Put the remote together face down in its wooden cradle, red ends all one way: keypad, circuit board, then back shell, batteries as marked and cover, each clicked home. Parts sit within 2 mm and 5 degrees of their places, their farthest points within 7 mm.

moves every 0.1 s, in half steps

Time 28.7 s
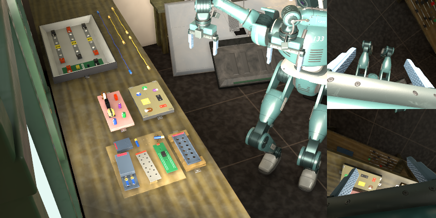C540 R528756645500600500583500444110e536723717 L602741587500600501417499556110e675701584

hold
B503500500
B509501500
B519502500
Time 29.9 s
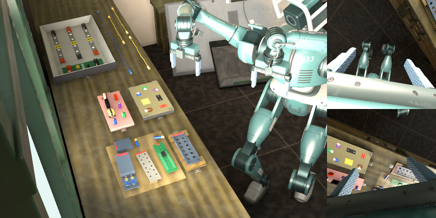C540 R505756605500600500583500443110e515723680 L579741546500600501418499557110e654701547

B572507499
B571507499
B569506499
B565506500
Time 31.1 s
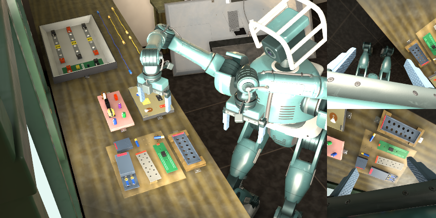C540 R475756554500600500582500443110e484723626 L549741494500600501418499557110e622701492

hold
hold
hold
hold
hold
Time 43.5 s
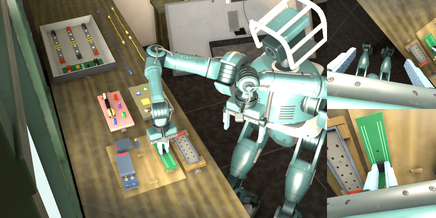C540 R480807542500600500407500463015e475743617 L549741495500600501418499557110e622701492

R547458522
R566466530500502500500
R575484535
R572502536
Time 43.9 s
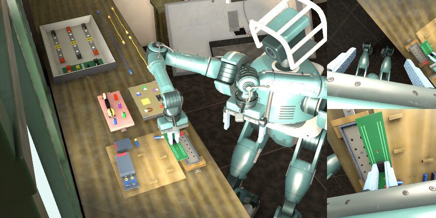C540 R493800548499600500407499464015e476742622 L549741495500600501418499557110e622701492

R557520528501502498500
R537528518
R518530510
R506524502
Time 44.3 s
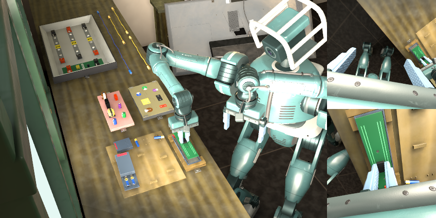C540 R501805552500600500406500465015e476744623 L549741495500600501418499557110e622701492

R500514500
R500506500
hold
hold
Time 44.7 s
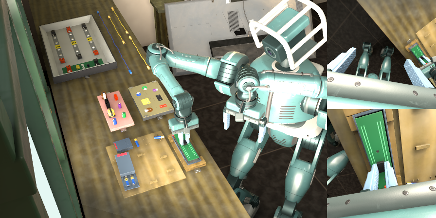C540 R501807552500600500406500465015e476745623 L549741495500600501418499557110e622701492

R500506500499500502500
R500512500
R500514500
R500510500e501494496
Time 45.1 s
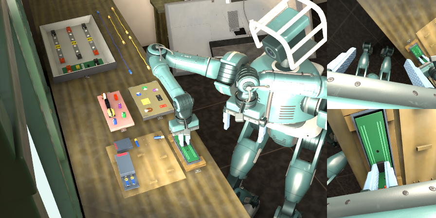C540 R501809552500600500406500465015e476745623 L549741495500600501418499557110e622701492

R498508499
hold
R500502500
hold
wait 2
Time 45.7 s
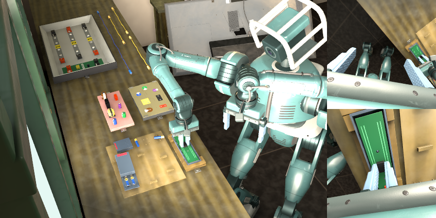C540 R501810552499600500406499465015e476744623 L549741495500600501418499557110e622701492

R500500500500500500510
R500500500500500500508
hold
hold
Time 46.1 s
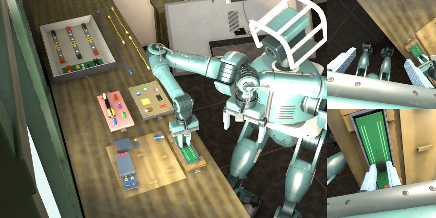C540 R501810552499600500406499465023e476744623 L549741495500600501418499557110e622701492

hold
hold
R500488500
R498474499
R491460495
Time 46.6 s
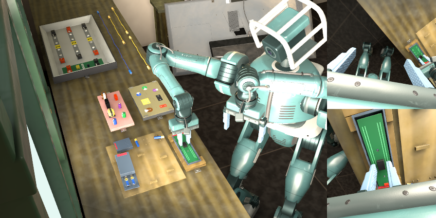C540 R501806552499600500406499465023e476744623 L549741495500600501418499557110e622701492

R484456491
R466464481500502500500
R445478472500502500540
R425492462501502498540
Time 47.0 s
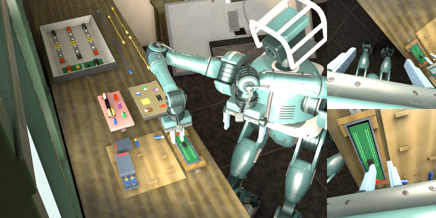C540 R492800547500600500406500466030e476742622 L549741495500600501418499557110e622701492

R410498454501502498540
R404500449500504500535e495486456
R402502448e496484452
R398500447500502500500
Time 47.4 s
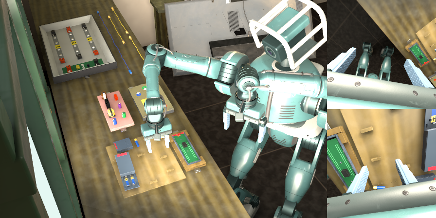C540 R473800537501600500405501468066e475740614 L549741495500600500418499557110e622700492

R397502448502504501500
R400500448
R404500449
R414500456500502500500
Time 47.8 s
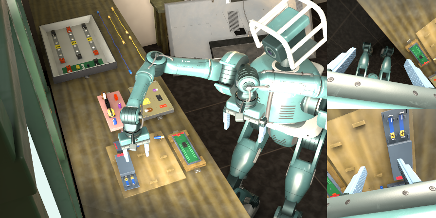C540 R453800526501600501405501470069e475740600 L549741495500600500418499557110e622700492

R432504466
R454510477499502502500
R470516485
R485518493
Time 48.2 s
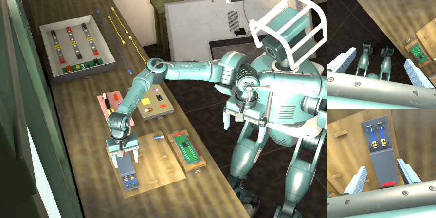C540 R444802521501600501404501471069e476742590 L549741495500600501418499557110e622700492

R495516496
hold
R500504500
hold
hold
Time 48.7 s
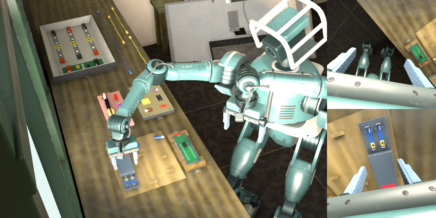C540 R444804521501600500404501471069e476743589 L549741495500600501418499557110e622700492

R500510500
R500520500
R500528500499498502500
R500528500
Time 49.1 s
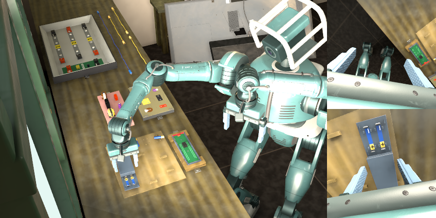C540 R444808521500600500405500470069e475744589 L549741495500600501418499557110e622700492

R500522500
R500516500
R498508499
R500504500
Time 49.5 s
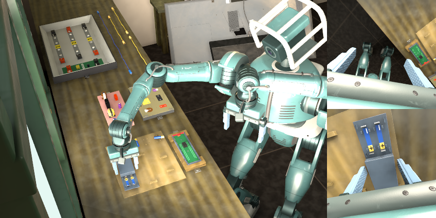C540 R443811521500600500405500470069e475746589 L549741495500600501418499557110e622700492

hold
R500502500500500500474
hold
R500500500
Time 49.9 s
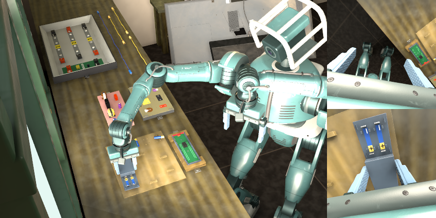C540 R443811521500600500405500470058e475746589 L549741495500600501418499557110e622700492

hold
hold
hold
R500486500
R502472501
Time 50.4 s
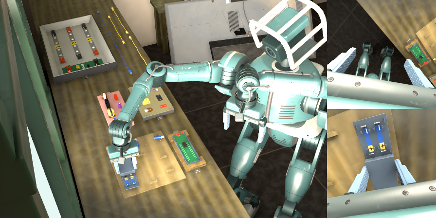C540 R444809521500600500405500470057e475746590 L549741495500600501418499557110e622700492

R509458502e503476508
R519452508e503472518
R537458518e500474534
R554472526
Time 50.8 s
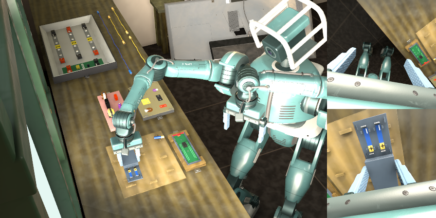C540 R449801524500600500405500470057e475741594 L549741495500600501418499557110e622701492

R575488535501498498500
R591496541
R600500546501498498500
R602500548500496500500
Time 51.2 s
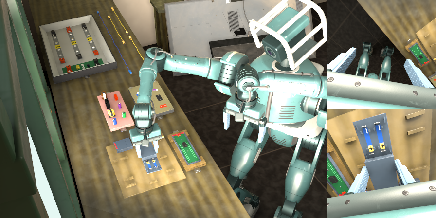C540 R468800533500600500405500469057e475739606 L549741495500600501418499557110e622700492

R603500549e504500554
R602500548e506496545
R600500546501498498500
R598500545
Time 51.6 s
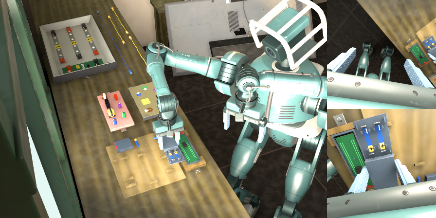C540 R486800542499600500406499467057e476740617 L549741495500600501418499557110e622701492

R585500539501498498500
R568502532
R546512521
R528522513
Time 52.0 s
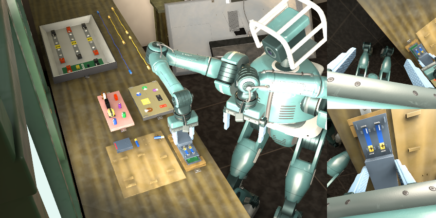C540 R501801549499600501406500466057e476741620 L549741495500600501418499557110e622701492

R513526506
R504522501498498499500
R500512500
R500504500500500500500
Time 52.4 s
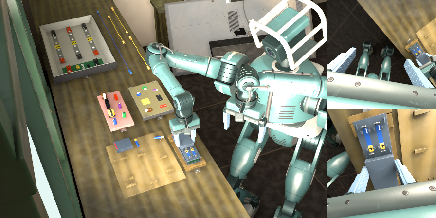C540 R502805550500600500406500465057e476742620 L549741495500600501418499557110e622701492

hold
hold
R500506500
R500512500500500497500
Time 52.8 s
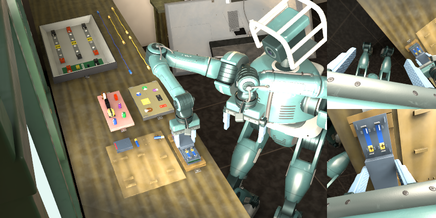C540 R502806550500600501406500466057e476742620 L549741495500600501418499557110e622701492

R500516500
R500512500
R500510500
R500508500
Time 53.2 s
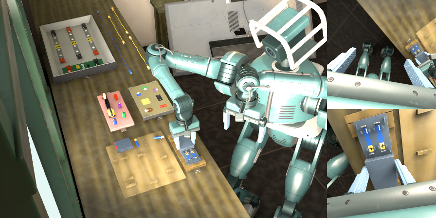C540 R502808550501600501406501466057e476743620 L549741495500600501418499557110e622701492

R500506500
hold
hold
R500510500
R500518500
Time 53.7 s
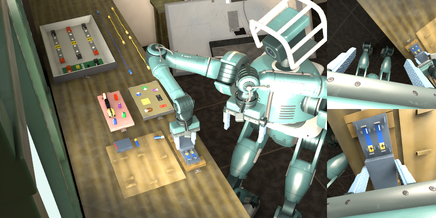C540 R502809549500600500406500466057e475743620 L549741495500600501418499557110e622701492

R500524500
R502528501
R502530501
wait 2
R500518503e502496501
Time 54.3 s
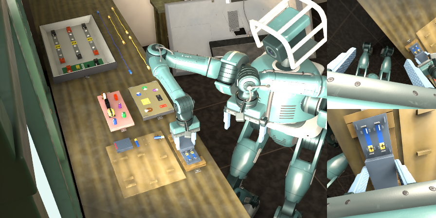C540 R502809549500600500406500466057e475743619 L550741495499600500418499557110e622701492

R500508503e503494500
R502500501e500498503
R500492500
hold
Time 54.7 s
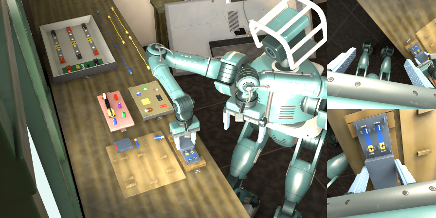C540 R502809549501600501406501466057e476743620 L549741495500600501418499557110e622701492

R500496500
R500504500
R500508500
hold
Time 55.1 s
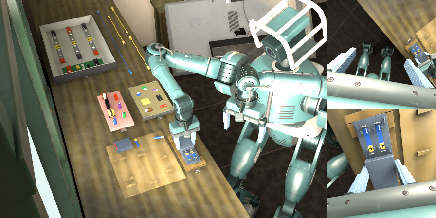C540 R502809549501600501406501466057e476743619 L549741495500600501418499557110e622700492

hold
hold
R500502500500500500510
hold
hold
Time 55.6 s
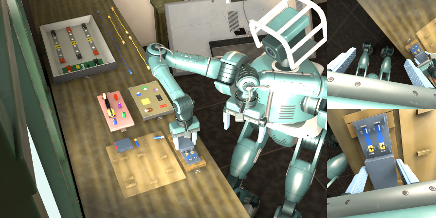C540 R502809549500600501406501466067e476743619 L549741495500600501418499557110e622700492

hold
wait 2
R500490500
R499476502
R492464503
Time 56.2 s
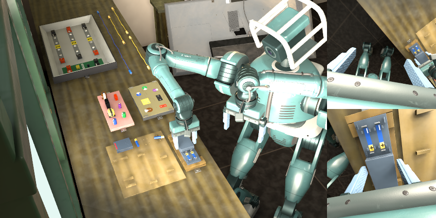C540 R502807550501600501406501466067e476742620 L549741495500600501418499557110e622700492

R482460506
R461468509
R439480513500500500460
R416492521500500500460
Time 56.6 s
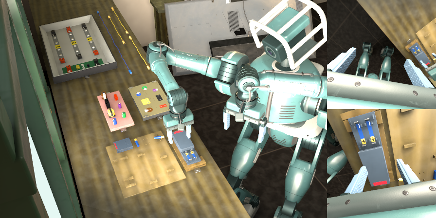C540 R494800551501600500406501466067e477743625 L549741495500600501418499557110e622700492

R404498523500502500460
R397500525502502501460
R396502526
R396502526e506508518
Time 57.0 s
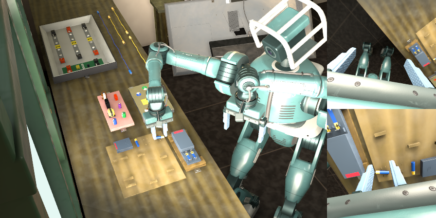C540 R474800556501600501406501467031e478748632 L549741495500600501418499557110e623700492

R400502525499502502500e503502508
R411500521
R423504519
R447512513502500501500
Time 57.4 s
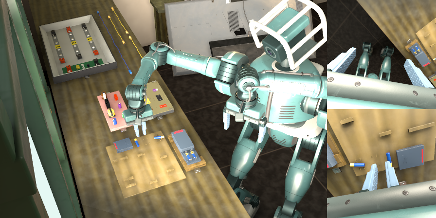C540 R455800561501600500405501467018e479749633 L549741495500600501418499557110e622701492

R468518507
R487520502
R497518500
R500512500
